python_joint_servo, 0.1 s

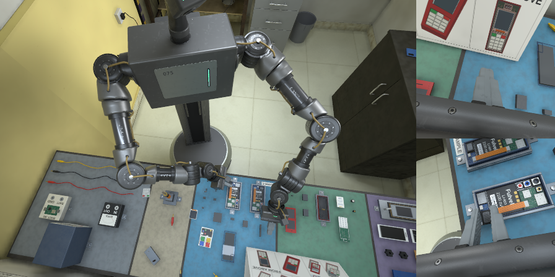R joints 62 6 -108 90 -26 -30 -97, 445 122 57, 22 57 -79, 93 -36 0, 16. L joints 72 35 -115 77 -8 -23 -77, 696 247 85, 68 -23 -70, -32 -95 0, 0. Torso joints 857. Base. Camera 644 2 1113, -40 5 -91, 17 98 -3
right.servo_j([1.090, 0.106, -1.878, 1.570, -0.450, -0.518, -1.700])
right.gripper.move(0.016)
left.servo_j([1.255, 0.610, -2.000, 1.349, -0.141, -0.395, -1.352])
left.gripper.move(0.000)
torso.move(0.857)
base.move(0.000, 0.000, 0.000)

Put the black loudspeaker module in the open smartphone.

right.servo_j([1.079, 0.009, -1.876, 1.421, -0.453, -0.441, -1.734])
right.gripper.move(0.015)
